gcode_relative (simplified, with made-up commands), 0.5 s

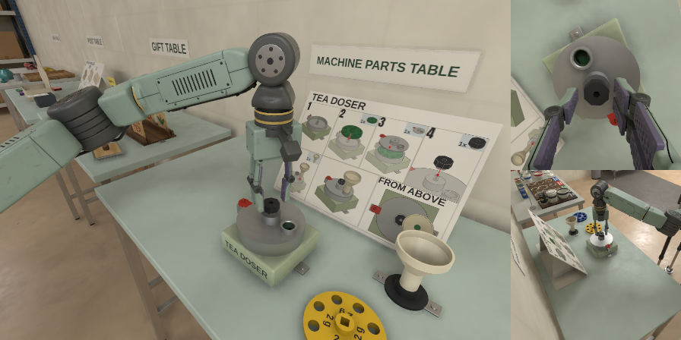R 761 -176 139, 0 0 -100, -89 45 0, 45. Camera 454 -448 425, 61 63 -49, 71 -70 -1

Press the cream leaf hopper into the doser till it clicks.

G91 G1 X11.2 Y-45.8 Z17.6 A-9.7 B4.7 C10.4 S106.2
